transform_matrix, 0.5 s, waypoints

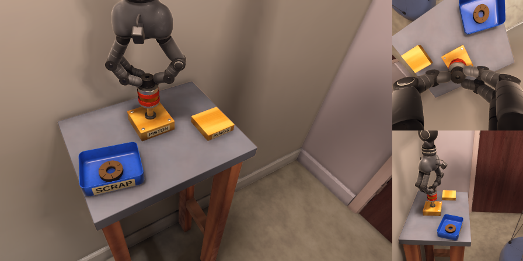R 838 -19 129, 0 0 -100, 73 69 0, 19, tips 0 -23 158, 15 20 160, -15 18 160. Camera 428 280 476, 47 -54 -70, -72 -69 5
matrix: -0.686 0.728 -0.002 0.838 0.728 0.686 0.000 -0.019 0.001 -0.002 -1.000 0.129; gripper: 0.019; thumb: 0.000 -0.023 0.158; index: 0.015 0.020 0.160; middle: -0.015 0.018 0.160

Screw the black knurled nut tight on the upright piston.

matrix: 0.063 0.998 -0.009 0.835 0.998 -0.063 0.003 -0.017 0.002 -0.009 -1.000 0.127; gripper: 0.004; thumb: 0.000 -0.020 0.157; index: 0.015 0.016 0.159; middle: -0.015 0.014 0.159
